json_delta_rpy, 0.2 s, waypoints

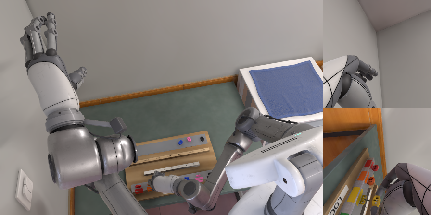R 522 -33 64, 63 -42 -65, 61 79 8, 9, tips 17 33 122, 19 68 124, 7 48 69, -11 45 61. L 503 147 853, 77 -62 -17, -35 -19 -92, 104, tips 9 10 133, 25 -112 135, 6 -113 135, -11 -113 131. Base. Camera -7 313 1235, 52 -39 -76, -66 -75 -8

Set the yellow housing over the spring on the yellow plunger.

{"right": {"position": {"x": -5.7, "y": 2.0, "z": -0.8}, "rotation": {"roll": -2.9, "pitch": -3.1, "yaw": 5.1}, "grip": 0.00, "thumb": {"thumb_x": -0.1, "thumb_y": 4.6, "thumb_z": -1.2}, "index": {"index_x": 0.4, "index_y": -4.8, "index_z": -1.5}, "middle": {"middle_x": 0.0, "middle_y": 0.0, "middle_z": -0.1}, "ring": {"ring_x": 0.0, "ring_y": 0.0, "ring_z": -0.1}}, "left": {"position": {"x": 0.3, "y": -0.3, "z": -0.1}, "rotation": {"roll": 0.1, "pitch": 0.0, "yaw": 0.0}}}
